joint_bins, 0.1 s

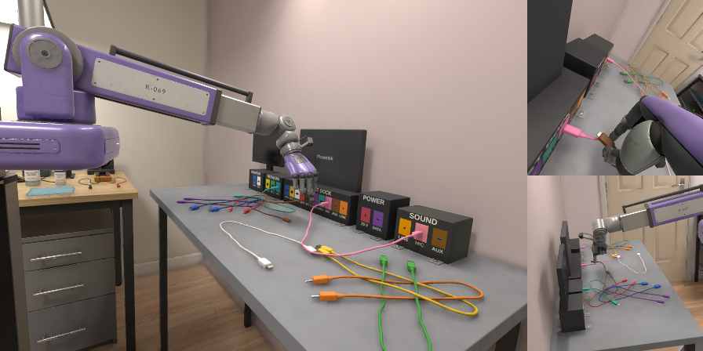R joints -5 79 104 -37 -76 106, 673 -46 73, 17 4 -98, 2 -100 -4, 0, tips 15 36 122, 16 61 122, 7 33 76, -8 30 69, -17 31 61. Torso joints 682. Base. Camera 262 -756 248, 35 93 -14, 94 -34 5

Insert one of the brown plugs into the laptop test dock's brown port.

129 129 134 130 132 118 1 128 128 128 128 128 128 128 128 128 128 128 128 128 128 128 128 128 128 128
